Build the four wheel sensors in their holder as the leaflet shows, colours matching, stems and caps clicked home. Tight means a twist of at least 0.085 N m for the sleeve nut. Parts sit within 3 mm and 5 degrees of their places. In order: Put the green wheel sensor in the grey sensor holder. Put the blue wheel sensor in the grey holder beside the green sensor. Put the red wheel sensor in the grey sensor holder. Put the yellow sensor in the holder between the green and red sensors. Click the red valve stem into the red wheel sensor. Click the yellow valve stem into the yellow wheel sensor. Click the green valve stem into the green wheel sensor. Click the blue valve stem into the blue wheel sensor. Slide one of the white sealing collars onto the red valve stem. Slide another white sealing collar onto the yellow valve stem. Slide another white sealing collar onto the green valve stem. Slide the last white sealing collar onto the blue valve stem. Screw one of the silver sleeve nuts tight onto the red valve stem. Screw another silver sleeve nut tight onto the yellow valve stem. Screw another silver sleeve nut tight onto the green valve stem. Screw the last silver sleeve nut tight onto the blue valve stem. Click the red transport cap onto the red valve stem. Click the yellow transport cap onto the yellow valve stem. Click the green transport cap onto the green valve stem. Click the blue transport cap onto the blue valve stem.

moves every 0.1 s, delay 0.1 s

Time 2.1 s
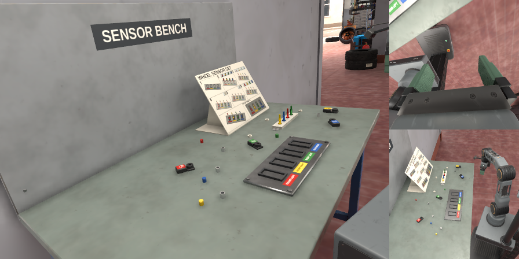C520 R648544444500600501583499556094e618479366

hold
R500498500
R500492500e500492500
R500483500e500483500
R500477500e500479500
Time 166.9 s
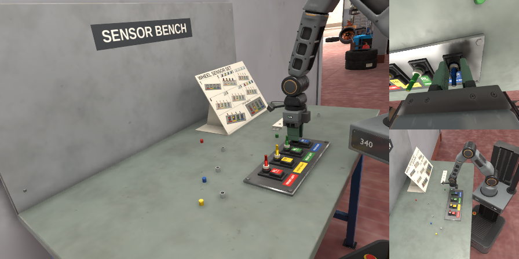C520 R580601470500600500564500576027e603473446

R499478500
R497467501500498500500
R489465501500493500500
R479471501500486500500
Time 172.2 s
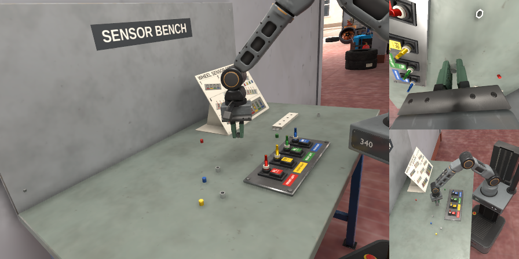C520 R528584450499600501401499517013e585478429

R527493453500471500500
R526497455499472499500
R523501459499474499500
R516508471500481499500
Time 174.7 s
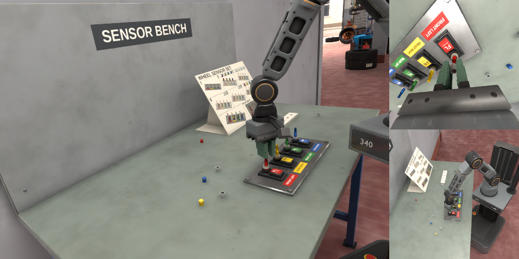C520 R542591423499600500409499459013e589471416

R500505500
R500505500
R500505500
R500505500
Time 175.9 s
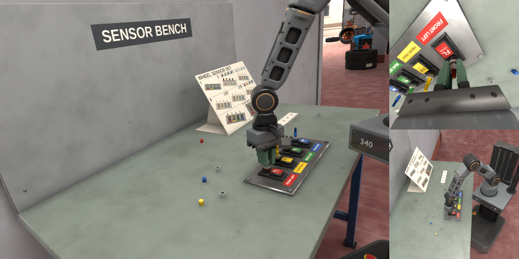C520 R542597423499600500409499459013e585475416

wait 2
R500500500500522500500
R500500500500543500500
R500501500500550500500
R500501500500550500500
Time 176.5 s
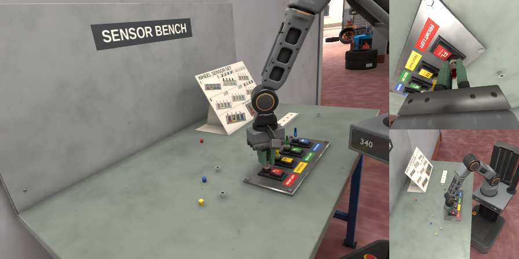C520 R542597423499600500400499491013e585475416

R500501500500550500500
R500501500500551500500
R500501500500551500500
R500501500500551500500
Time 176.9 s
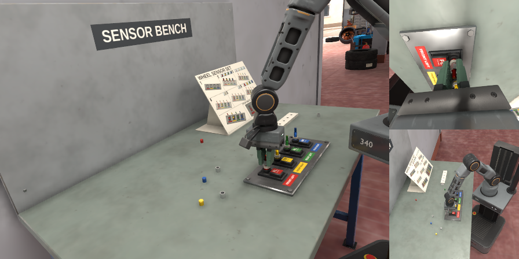C520 R542597423499600500423499564013e585475416

R500501500500551500500
R500501500500550500500
R500501500500550500500
R500501500500551500500
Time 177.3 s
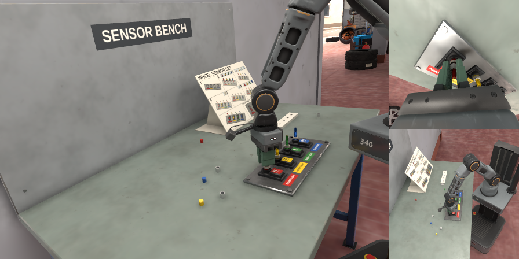C520 R542597423499600500480499598013e585475416

R500501500500551500500
R500501500500550500500
R500501500500550500500
R500501500500551500500
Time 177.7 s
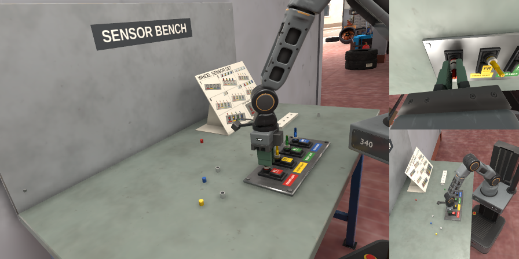C520 R542597423499600500555500584013e585475416

R500501500500551500500
R500501500500548500500
R500501500500536500500
R500501500500523500500
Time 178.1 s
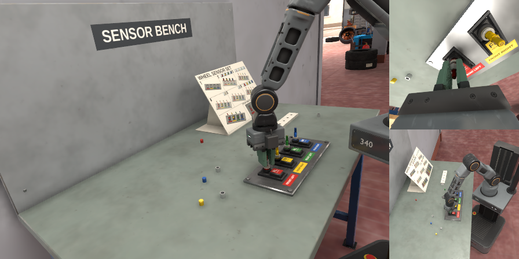C520 R542597423499600500599501513013e585475416

R500501500500518500500
R500501500500517500500
R500501500500517500500
R500501500500519500500
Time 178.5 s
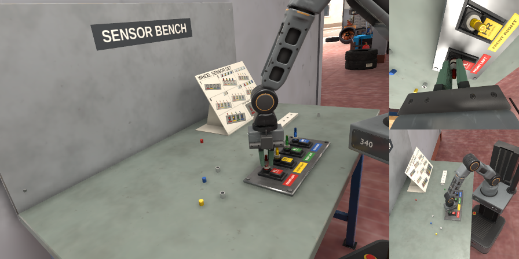C520 R542597423499600500598501481013e585475416

R500501500501531500500
R500501500501544500500
R500501500500549500500
R500501500500550500500
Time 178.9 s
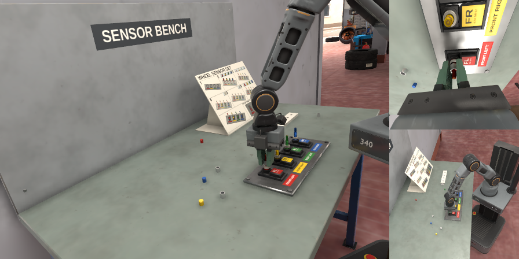C520 R542597423499600501578501438013e585475416

R500501500500550500500
R500501500500547500510
R500501500500529500500
R500501500500510500500
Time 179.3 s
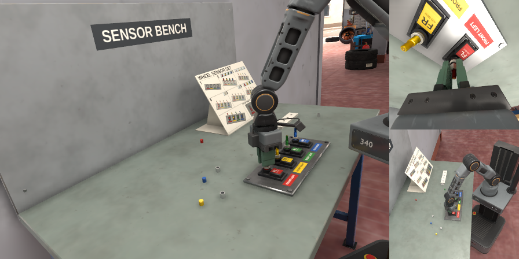C520 R542597423499600500514500401013e585475416

hold
hold
hold
R500500500500477500500
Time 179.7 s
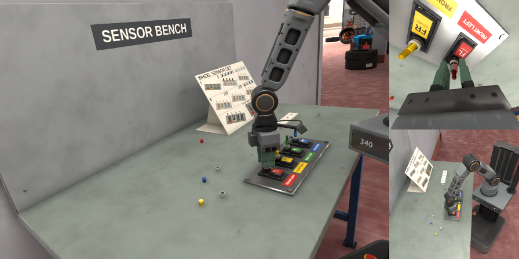C520 R542598423499600500506500400023e585475416

R500500500500455500500
R500500500500448500500
R500500500500448500500
R500500500500448500500
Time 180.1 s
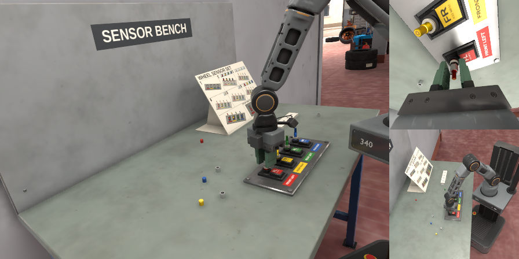C520 R542598423499600500564501423023e585475416

R500500500500448500500
R500500500500448500500
R500500500500447500500
R500499500500447500500
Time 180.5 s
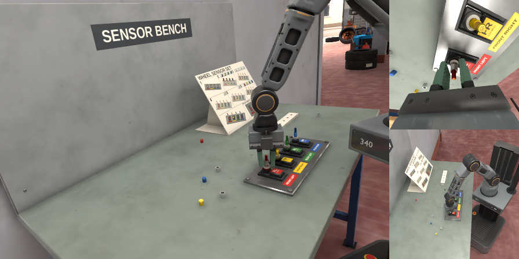C520 R542598423499600501600501493023e585475416

R500499500500448500500
R500500500500448499500
R500501500500448499500
R499500500500448500500
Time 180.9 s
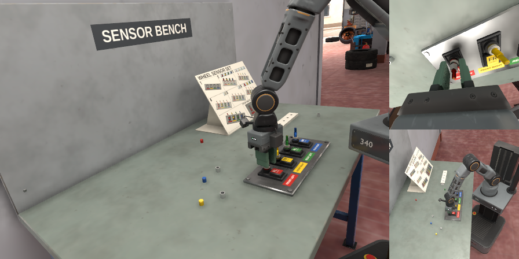C520 R542598423499600501574500567023e585475416

R500500500500448500500
R500500500500448500500
R500500500500447500500
R500500500500448500500
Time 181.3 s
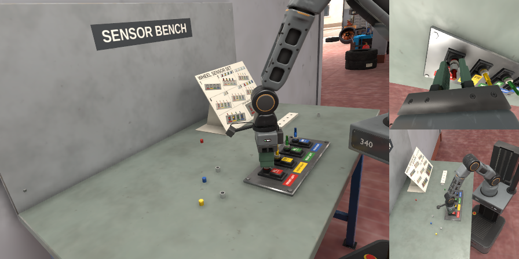C520 R541598423499600501503499600023e585475416

R500500500500448499500
R500500500500448499500
R500500500500448500500
R500500500500448500500
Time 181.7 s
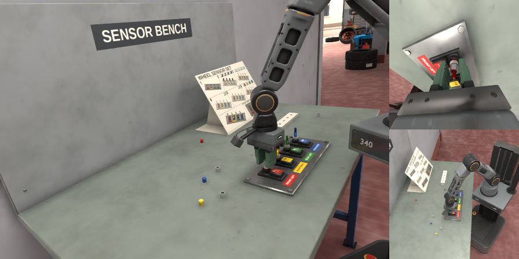C520 R541598423499600501430499572023e585475416

R500500500500447500500
R500500500500447500500
R500500500500448500500
R500500500500448500500
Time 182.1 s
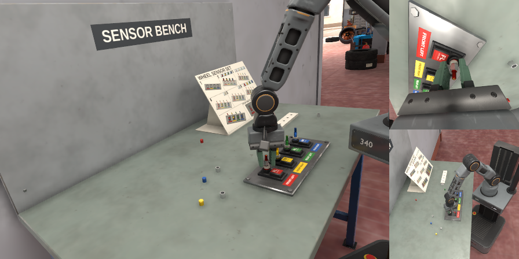C520 R542598423499600501400499499023e585475416

R500500500500452500500
R500500500500470500500
R500500500500490500500
hold
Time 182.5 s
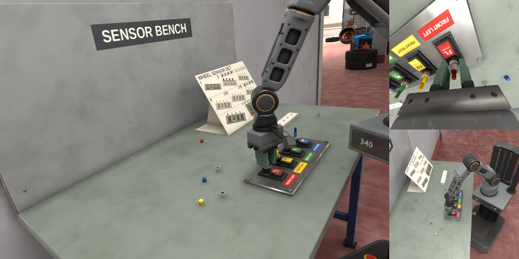C520 R542598423499600501416499445023e585475416

R500500500500500500477
hold
hold
hold
hold
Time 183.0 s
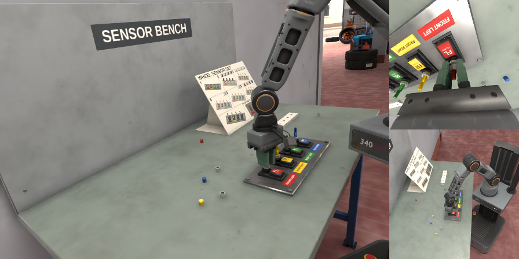C520 R542598423499600501417499445014e585475416

hold
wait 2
R500500500500523500500
R500500500500545500500
R500500500500551500500
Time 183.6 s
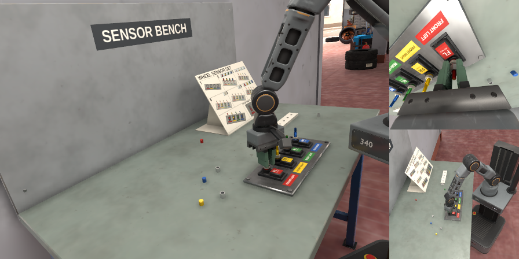C520 R542598423499600501410499457013e585475416

R500500500500552500500
R500500500500553500500
R500500500500552500500
R500500500500552500500
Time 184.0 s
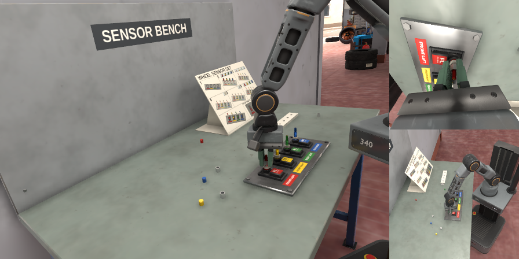C520 R542598423499600501410499545013e585475416

R500500500500552500500
R500500500500552500500
R500500500500552500500
R500500500500553500500
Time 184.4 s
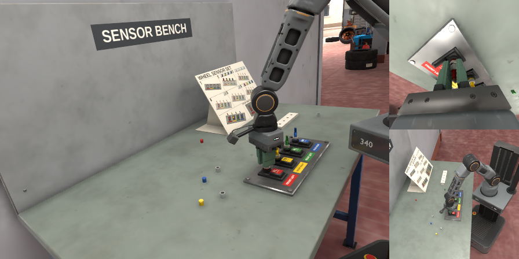C520 R542598423499600500469499595013e585475416

R500500500500553500500
R500500500500552500500
R500500500500552500500
R500500500500552500500
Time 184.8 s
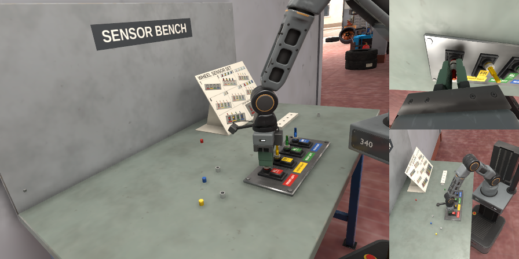C520 R542598423499600500539500592013e585475416

R500500500500550500500
R500500500500538500500
R500500500500524500500
R500500499500518500500
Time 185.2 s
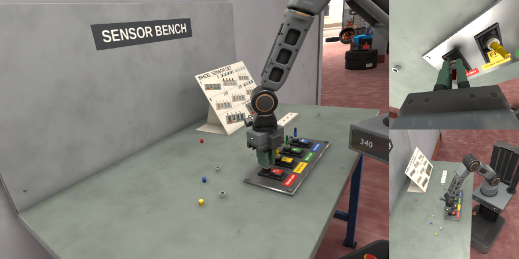C520 R542598423500600500591500541013e585475416

R500500499501517500500
R500500500501517500500
R500500500500520500500
R500500500500532501500
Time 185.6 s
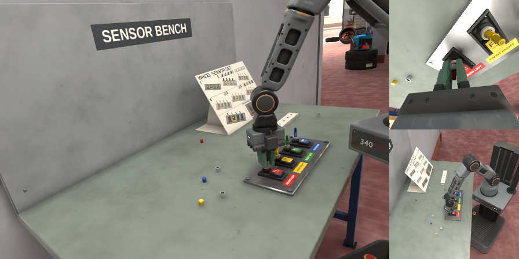C520 R542598423500600501598500519013e585475416

R500500500500545501500
R500500500500551500500
R500500500500552500500
R499500500500552500500
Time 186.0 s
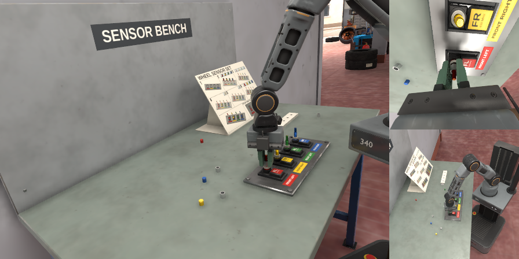C520 R542598423499600500586501449013e585475416

R499500500500552500500
R500500500500552500500
R500500500500549500510
R500500500500530500500
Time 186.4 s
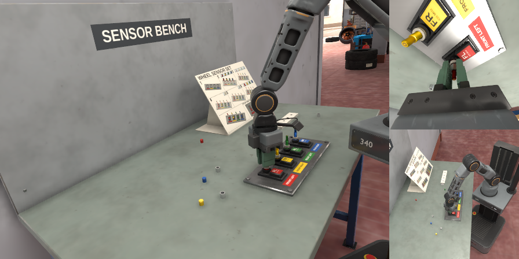C520 R541598423500600500524500403013e585475416

R500500500500510500500
hold
hold
hold
R500500500500478500500
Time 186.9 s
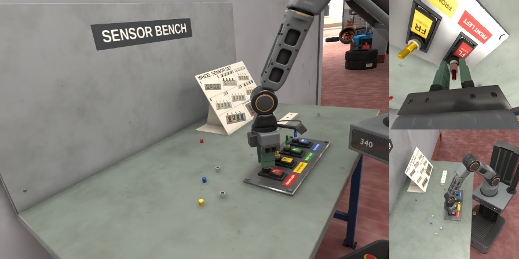C520 R541598423500600500506500400023e585475416

R500500500500455500500
R500500500500448500500
R500500500500448500500
R500500500500448500500
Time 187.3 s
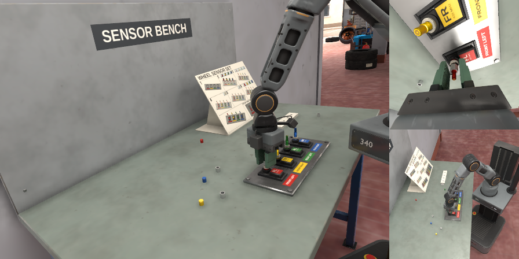C520 R541598423500600500564501424023e585475416

R500500500500448500500
R500500500500448500500
R500500500500448500500
R500500500500447500500
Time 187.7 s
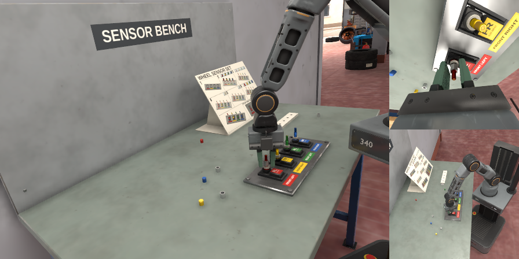C520 R542598423499600501600501493023e585475416

R500500500500447500500
R500500500500448499500
R500500500500448499500
R500500500499448500500
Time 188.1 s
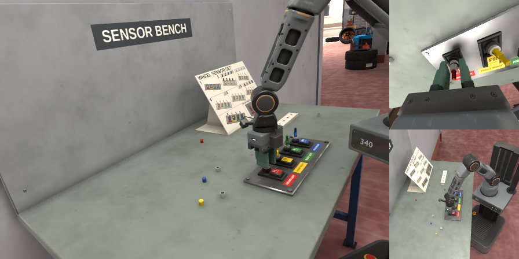C520 R542598423499600501574500567023e585475416

R500500500499448500500
R500500500500448500500
R500500500500447500500
R500500500500447500500
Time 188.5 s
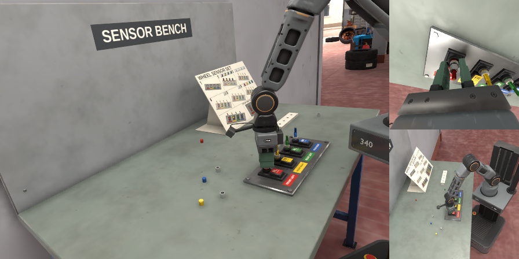C520 R542598423499600500502500600023e585475416

R500500500500448500500
R500500500500448500500
R500500500500448500500
R500500500500448500500
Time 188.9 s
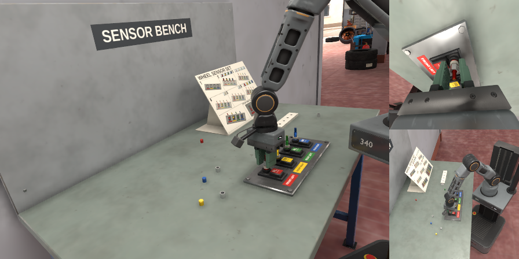C520 R542598423499600500429499571023e585475416

R500500500500448500500
R500499500500448500500
R500499500500448500500
R500500500500448500500
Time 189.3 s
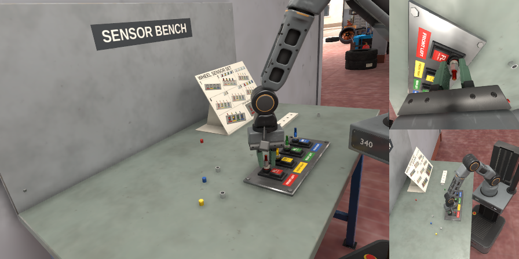C520 R542598423499600500400499498023e585475416

R500500500500452500500
R500500500500470500500
R500500500500489500500
hold
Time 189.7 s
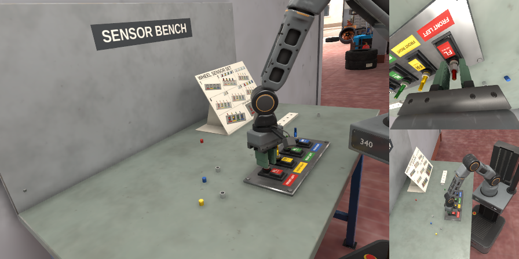C520 R542598423499600500417500445023e585475416

R500500500500501500477
hold
R500500500500500500500
hold
